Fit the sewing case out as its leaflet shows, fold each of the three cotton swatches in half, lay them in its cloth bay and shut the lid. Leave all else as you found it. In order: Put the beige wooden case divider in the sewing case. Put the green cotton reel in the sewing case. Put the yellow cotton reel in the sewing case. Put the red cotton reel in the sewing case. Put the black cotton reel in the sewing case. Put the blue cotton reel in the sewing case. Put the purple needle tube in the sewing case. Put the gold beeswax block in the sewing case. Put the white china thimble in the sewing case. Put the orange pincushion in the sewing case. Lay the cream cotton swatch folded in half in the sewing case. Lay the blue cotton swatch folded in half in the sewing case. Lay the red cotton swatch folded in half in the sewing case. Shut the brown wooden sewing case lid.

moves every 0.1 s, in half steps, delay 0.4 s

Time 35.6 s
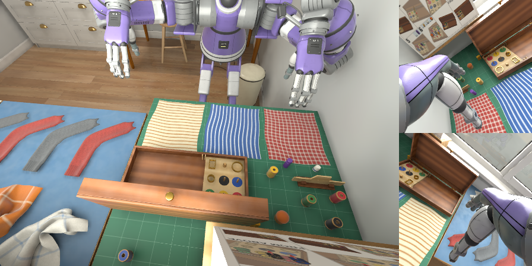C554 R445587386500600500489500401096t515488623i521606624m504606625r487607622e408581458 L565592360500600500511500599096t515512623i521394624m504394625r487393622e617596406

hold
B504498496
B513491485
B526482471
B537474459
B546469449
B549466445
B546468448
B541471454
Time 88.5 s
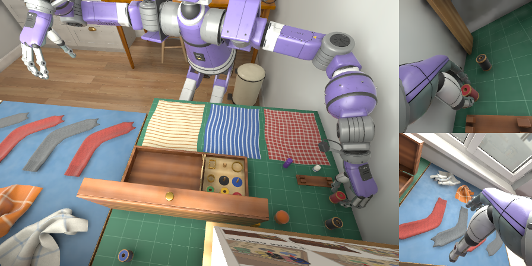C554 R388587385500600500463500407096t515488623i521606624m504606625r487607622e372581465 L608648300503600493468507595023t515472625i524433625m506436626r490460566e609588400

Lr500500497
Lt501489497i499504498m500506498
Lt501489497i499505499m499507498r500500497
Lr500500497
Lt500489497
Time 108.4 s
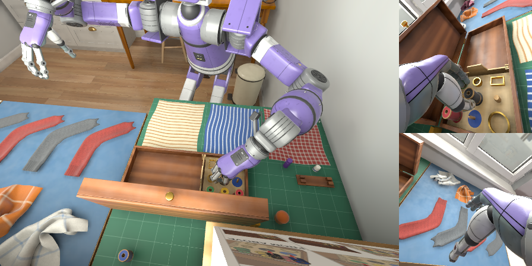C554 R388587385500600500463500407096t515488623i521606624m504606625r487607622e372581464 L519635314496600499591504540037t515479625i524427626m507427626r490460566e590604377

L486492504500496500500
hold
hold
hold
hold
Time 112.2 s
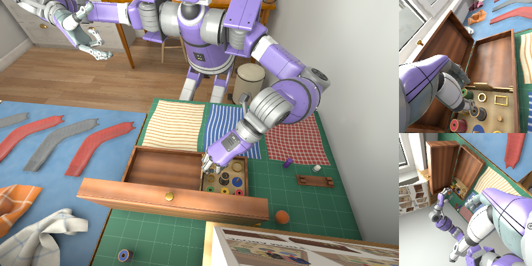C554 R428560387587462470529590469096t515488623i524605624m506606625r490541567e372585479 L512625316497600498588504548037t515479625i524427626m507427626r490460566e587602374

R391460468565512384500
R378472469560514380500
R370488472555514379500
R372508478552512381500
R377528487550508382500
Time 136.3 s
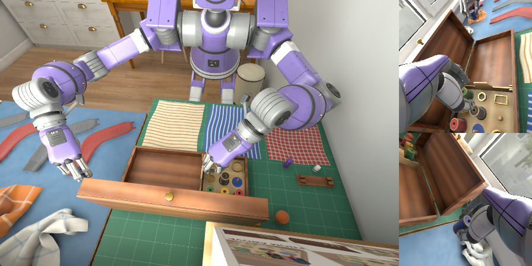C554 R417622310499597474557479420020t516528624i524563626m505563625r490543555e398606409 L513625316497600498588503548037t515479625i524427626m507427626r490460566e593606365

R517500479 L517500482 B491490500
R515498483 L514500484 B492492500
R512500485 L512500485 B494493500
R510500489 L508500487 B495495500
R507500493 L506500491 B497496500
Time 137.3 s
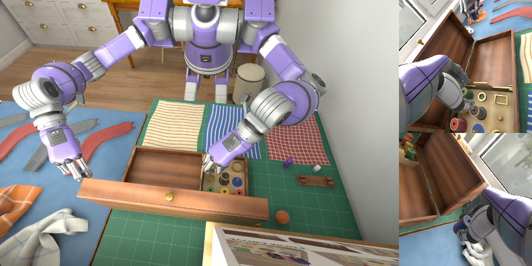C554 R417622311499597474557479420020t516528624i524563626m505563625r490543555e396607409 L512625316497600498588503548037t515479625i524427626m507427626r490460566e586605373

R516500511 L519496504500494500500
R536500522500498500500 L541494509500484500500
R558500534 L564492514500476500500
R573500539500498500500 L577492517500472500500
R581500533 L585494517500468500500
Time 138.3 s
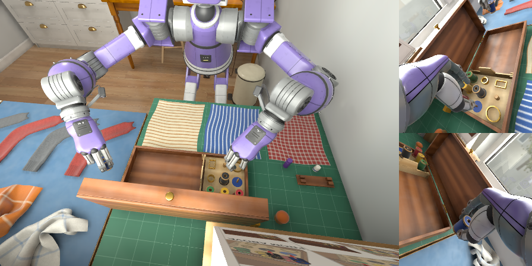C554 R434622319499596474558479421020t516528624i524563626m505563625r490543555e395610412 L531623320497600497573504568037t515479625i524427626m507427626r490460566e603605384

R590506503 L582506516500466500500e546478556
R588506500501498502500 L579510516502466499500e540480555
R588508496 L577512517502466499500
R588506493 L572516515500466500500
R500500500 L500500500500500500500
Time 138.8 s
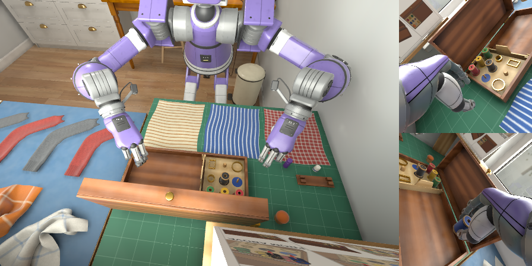C554 R458623322500597474560479423020t516528624i524563626m505563625r490543555e402613404 L554624324498600496548504588037t515479625i524427626m507427626r490460566e617601399

L501502502
hold
L503502501
hold
hold
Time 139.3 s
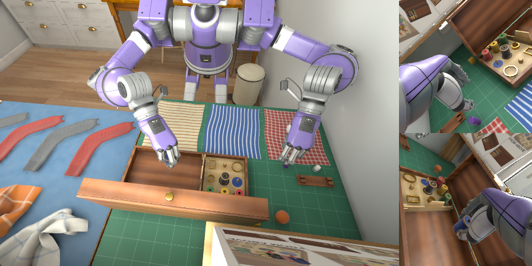C554 R470624321499597475561480423020t515528624i524563626m505563625r490543555e407614399 L564625326499600497534503594037t515479625i524427626m507427625r490460566e621599404

R512498500
R529500498502500499500
R551502493
R567504493502498496500t500510498i498492498m501496499
R577506491502498496500
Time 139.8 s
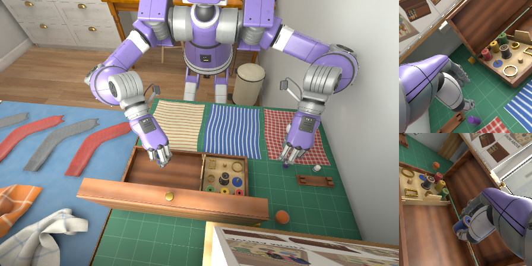C554 R470624321500597475561480423020t515528624i524563626m505563625r490543555e408614399 L564626327499600497534503594037t515479625i524427626m507427625r490460566e621599404

R580506491502500496500
R580508491502500496500
R582508490
R579508489502500499500t502508498i499495498m500498499
R580508491r500500501e555494474
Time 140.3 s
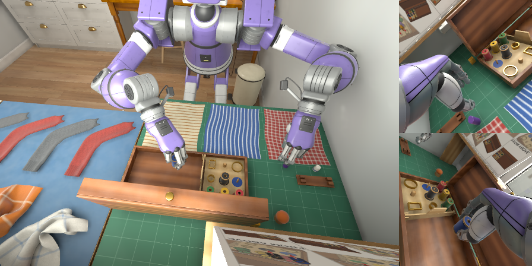C554 R485625319502597477561480423021t514527624i524562626m506563625r490543555e419616391 L564625327499600497534503594037t515479625i524427626m507427625r490460566e621599405

R577510491
R581508488499498498500
R579510489t502509498i499494498
R579510489t502510497i499493498m500497498
R573514488t502511497m500496498
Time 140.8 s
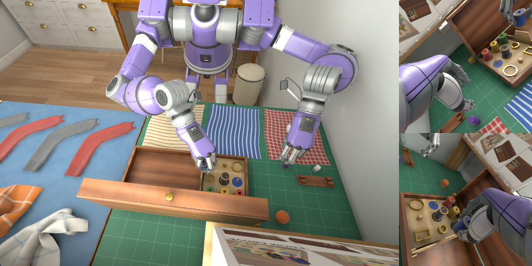C554 R506627317504598479561481423021t515527624i524562626m506563625r490543556e434615384 L564625327499600497534503594037t515479625i524427626m507427625r490460566e621599405

R563520490
R542528494m500497499
R522530498
R506524498
R502512499
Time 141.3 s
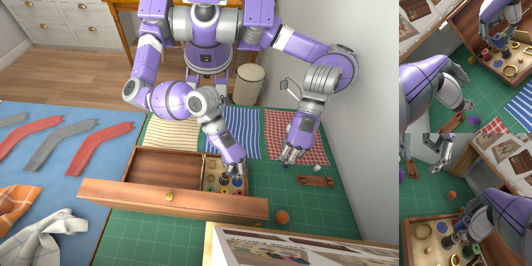C554 R525631314505598479561480423020t515527624i524562625m506563625r490543556e450615380 L564625327499600497534503594037t515479625i524427626m507427625r490460566e621599405

hold
hold
hold
R501502497502500499500
R501504494503500498500
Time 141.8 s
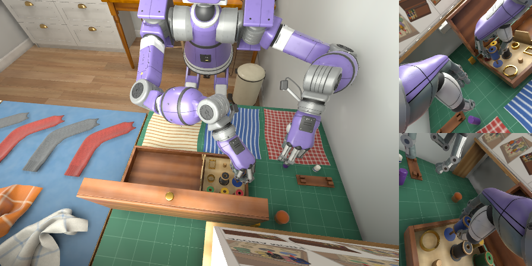C554 R530636313505598478561480424020t515527624i524562625m506563625r490543556e452617381 L564625327499600497534503594037t515479625i524427626m507427625r490460566e621599405

R503506493
R503506498
R503508501
R500508500
R500508500
R502508499
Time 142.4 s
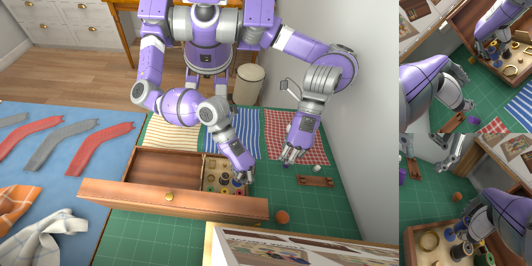C554 R530637312506598480561481423020t515527624i524562625m506563625r490543556e453617381 L564625327499600497534503594037t515479625i524427626m507427625r490460566e621599405

R503508501
R502508499
R500504500
hold
hold
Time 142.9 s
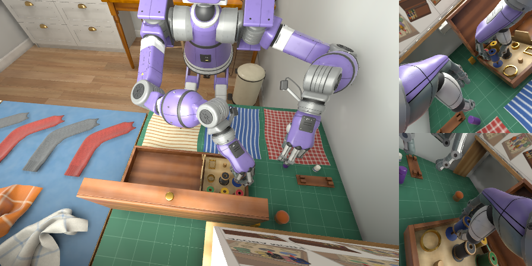C554 R530639312506598480561481423021t515527624i524562625m506563625r490543556e453618381 L564625327499600497534503594037t515479625i524427626m507427625r490460566e621599405

hold
R502506499
R502510499
R503514501
R500514500
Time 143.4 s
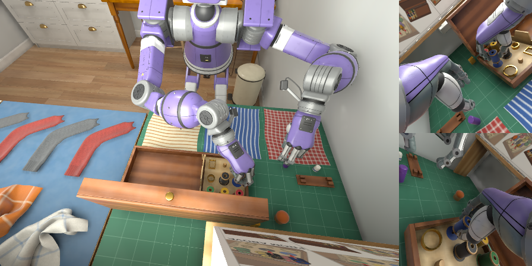C554 R530639313506598480561481423021t515527624i524562625m506563625r490543556e453619381 L564625327499600497534503594037t515479625i524427626m507427625r490460566e621599405

R500514500
R500512500
R502510499
R502508499
R502508499
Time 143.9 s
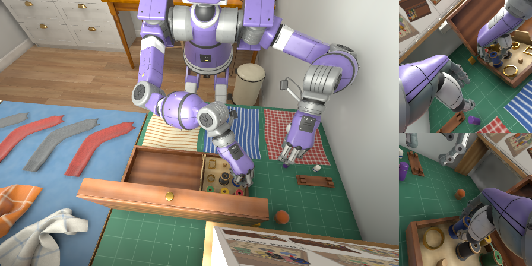C554 R530642313506598480561481423021t515527624i524562625m506563625r490543556e453620382 L564625327499600497534503594037t515479625i524427626m507427625r490460566e621599405

hold
R500504500
hold
hold
R500500500t501506499i499496499m500498500
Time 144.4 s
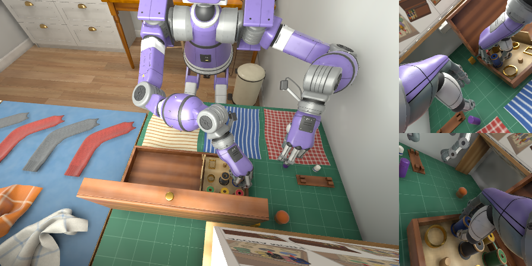C554 R530645312506598480561480423021t515527624i524562625m506563625r490543556e453621382 L564625327499600497534503594037t515479625i524427626m507427625r490460566e621599405

Rt500499500i500499500m500499500
R502500499i500501500m500501500
Rt500498500i500502500m500502500
Rt500498500i500502500m500503500
Rt500498500i500503500m500503500
Rt500495500i500508500m500506500r500498504
Rt500497500i499507500r500499505
Rt500499500r500499505
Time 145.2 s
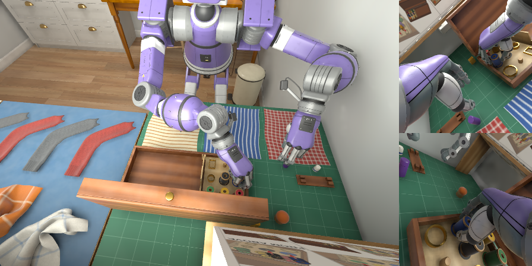C554 R530644312506598480561481423026t515524624i524565626m506566625r490543556e453621382 L564625327499600497534503594037t515479625i524427626m507427625r490460566e621599405

Rr500499505
R501496502m500501500r500499504e497492495
R501478502r500499504
R498456501r500499502
R491436504500502500500
R476428511
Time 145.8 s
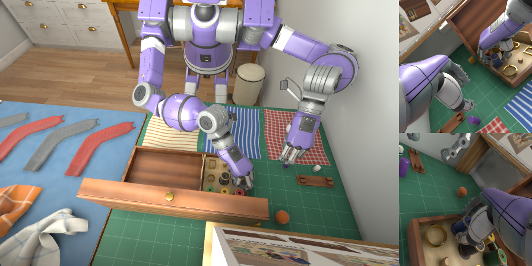C554 R530644313506598480561481423035t515522624i524572626m506571625r490541563e452620382 L564625327499600497534503594037t515479625i524427626m507427625r490460566e621599405

R452436522502504499500
R432458532503504501500
R419474536504504500500
R415480538503504498500e423504521
R415486538505506497500e422504527
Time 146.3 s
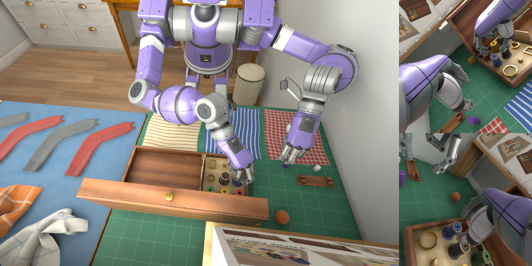C554 R526630314506598480560480423035t515522624i524572626m506572625r490540566e448615380 L564625327499600497534503594037t515479625i524427626m507427625r490460566e621599405

R413488539505506497500e422504531
R413490539506504498500
R415492538506504498500
R413494539505504497500
R417496542505504497500
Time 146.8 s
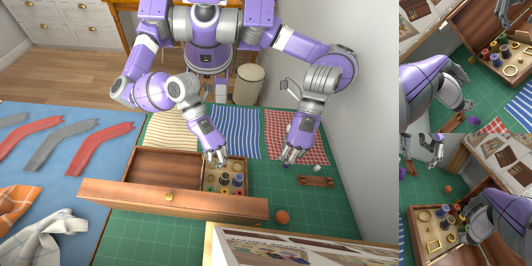C554 R505624324507598482556481419035t515522624i523572626m506572625r490540566e428616386 L564625327499600497534503594037t515479625i524427626m507427625r490460566e621599405

R414496544504506500500
R417496544503506501500
R426498543502506499500
R435500540502506499500
R451500531501506502500
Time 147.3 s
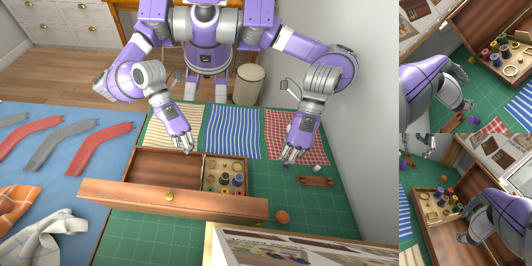C554 R482622335509598485552482417035t515522624i523572626m506572625r490540566e409617399 L564625327499600497534503594037t515479625i524427626m507427625r490460566e621599405

R463500524501504502500
R482500512
hold
hold
hold
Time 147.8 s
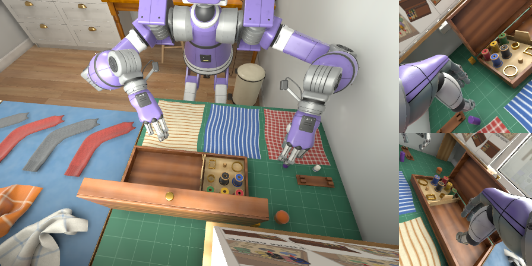C554 R465621345508598484548482414035t515522624i523572626m506572625r490540566e397616412 L564625327499600497534503594037t515479625i524427626m507427625r490460566e621599404

R503500498 L506502501 B500500498
R509500496 L511502502500498500500 B500499496
R517500494500498500500 L519500504500496500500 B500499493
R523500492500496500500 L526500507500496500500 B499499490
R527500490500494500500 L530500509500496500500 B499498487
R531500489500492500500 L535500510500494500500 B499497484
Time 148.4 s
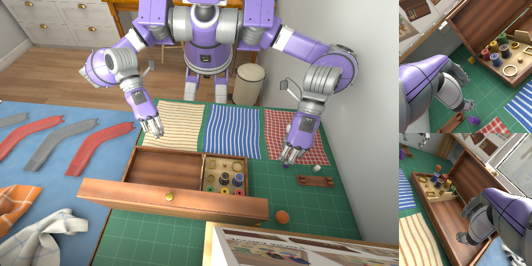C554 R463621346508599485547483413035t515522624i523572626m506572625r490540566e396616413 L564626327499600497534503594037t515479625i524427626m507427625r490460566e621599405

R535500487500492500500 L538500511500492500500 B499497482
R539500487500492500500 L544500512500492500500 B499497481
R543500486500492500500 L548500515500492500500 B499497480
R546500482500492500500 L553500516500490500500 B499497478
R546502482500492500500 L551500517500490500500 B499497477
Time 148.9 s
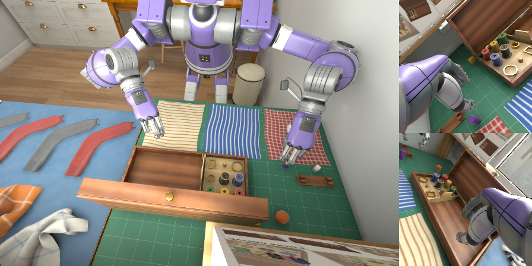C554 R463621346508599485548483414035t515522624i523572626m506572625r490540566e397617413 L564626327499600497534503594037t515479625i524427626m507427625r490460566e621595406

R549500483500490500500 L554500517500490500500 B499497476
R549500483500490500500e525494469 L556500516500492500500 B498496475
R547500484500490500500 L556500516500492500500 B498496476
R545498485499492498500 L551500517500490500500 B499497477
R545500485499492498500 L548500515500490500500 B499497478
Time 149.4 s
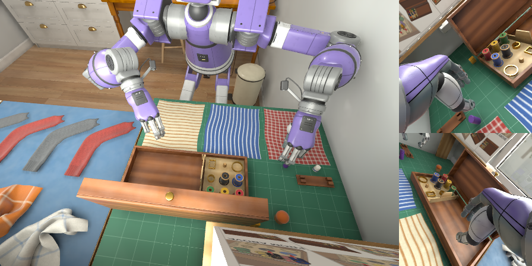C554 R464621346508599485547483414035t515522624i523572626m506572625r490540566e399618413 L564626327499600497533504594037t515479625i524427626m507427625r490460566e619588409

R541500483500492500500 L546502513501492502500 B499497479
R536500486498492501500 L542500513500494500500 B499497482
R531500489498494501500 L538498511500494500500 B499498484
R530500490500494500500 L532500508500494500500 B499498486
R523500492 L526500507500494500500 B500498489
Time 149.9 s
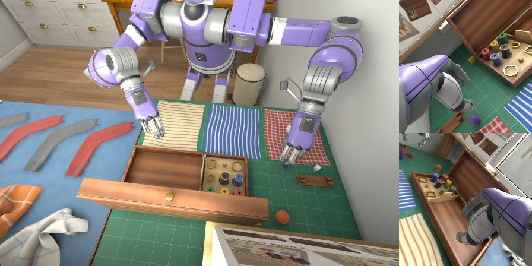C554 R463621346508599485547483413035t515522624i523572626m506572625r490540566e400617415 L564626326498600497534503594037t515479625i524427626m507427625r490460566e616578412

R517500494500496500500 L519500507 B500499492
R509500496 L511500502 B500499494
L507500500e501506502
hold
hold
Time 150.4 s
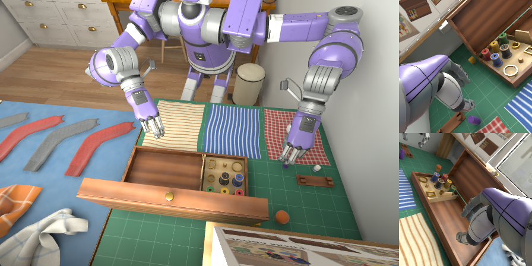C554 R463621346508599485547483413035t515522624i523572626m506572625r490540566e400616416 L564626327499600497534504594037t515479625i524427626m507427625r490460566e613573414

L514502503500494500500t500501500
L529506508500486500500
L544514512500480500500
L548524512500476500500
L543538511500476500500
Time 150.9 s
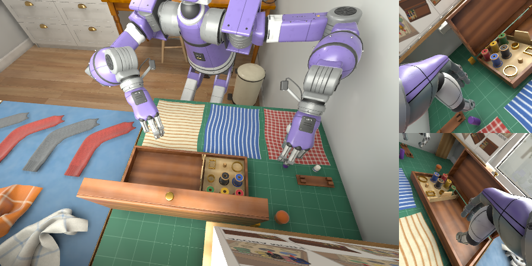C554 R463621346508599485547483413035t515522624i523572626m506572625r490540566e400616417 L565626327499600497533504594037t515479625i524427626m507427625r490460566e613573414

L534548509500480500500
L520542506499488498500
L508530502499494498500
L501516502
hold
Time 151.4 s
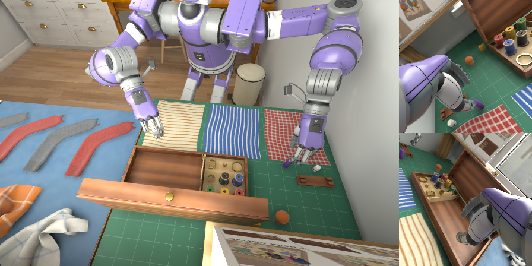C554 R463621346508599485547483413035t515522624i523572626m506572625r490540566e400616417 L575634329499600497514504599038t515480625i524427626m507427625r490460566e614569420

L500500500
hold
hold
hold
L499500498
hold
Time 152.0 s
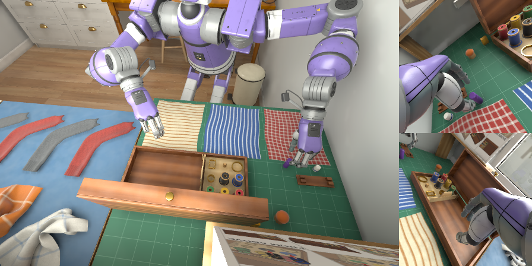C554 R463621346508599485547483413035t515522624i523572626m506572625r490540566e400616417 L576638330500600496511504599038t515480625i524427626m507427625r490460566e614569419

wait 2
L500506500
L500514500
L500522500
L501526502
L503528501
L503526501
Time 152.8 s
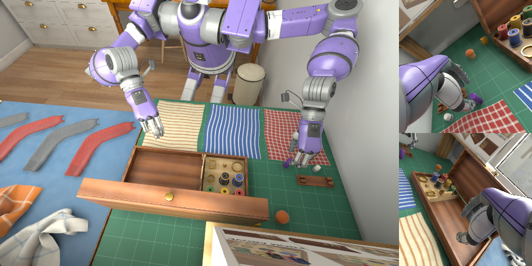C554 R463621346508599485547483413035t515522624i523572626m506572625r490540566e400616417 L576638329500600496512504599038t515480625i524427626m507427625r490460566e614569419

L500520500
L500514500
L500508500
hold
hold
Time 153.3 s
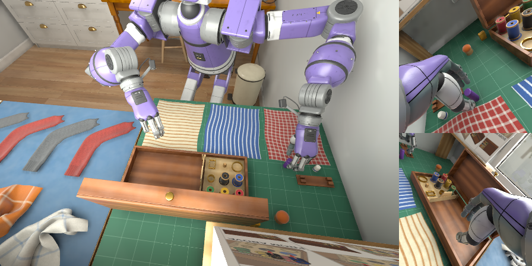C554 R463621346508599485547483413035t515522624i523572626m506572625r490540566e400616417 L577645330500600496512504599038t515480625i524427626m507427625r490460566e614571417

hold
Lt500494500i500506500m500505500
hold
Lt500494500i500506500m500506500
Lt500495500i500506500m500506500
Lt500495500i500506500m500506500
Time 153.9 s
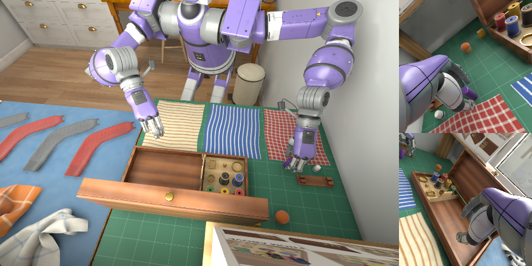C554 R463621346508599485547483413035t515522624i523572626m506572625r490540566e400616417 L577646330500600496512504599036t515479625i524428626m507428626r490460566e614571417

Lt500495500i500506500m500506500
Lt500495500i500506500m500506500
Lt500495500i500506500m500506500
Lt500497500i500507500m500506500
Lt500495499i499503499m500502499
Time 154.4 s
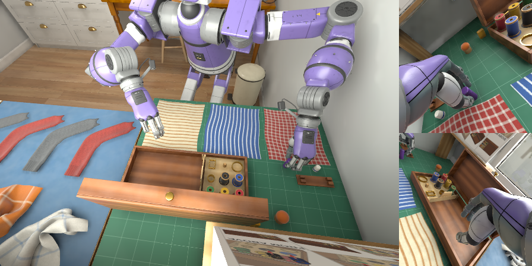C554 R463621346508599485547483413035t515522624i523572626m506572625r490540566e400616417 L577646330500600496512504599017t515470625i524439626m507438626r490460566e614571417

Lt501488496i499504498m499504497r500500498
Lt502481493i498506496m499507495r500500497
Lt502481493i498508496m499508496
Li498510496m500509496r500500497
Lr500500497
